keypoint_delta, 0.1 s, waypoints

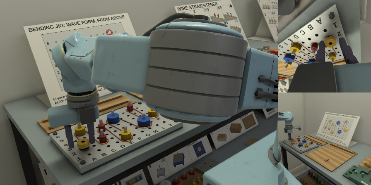R -137 321 545, -1 100 1, -95 0 -33, 35. Camera 368, -2 37 93, 100 6 0

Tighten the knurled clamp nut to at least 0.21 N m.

R495501508485500523518501475
